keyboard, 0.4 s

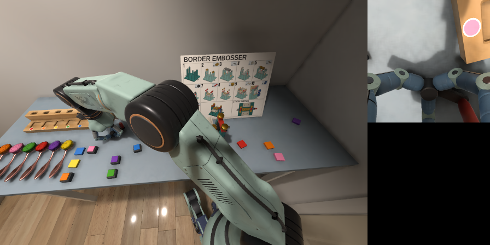R -335 500 304, 0 100 1, 67 -1 74, 15, tips 0 -15 131, 13 7 132, -14 7 132. Base. Camera 507, 0 80 60, 100 0 0

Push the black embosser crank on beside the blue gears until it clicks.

> r14 s1 x14
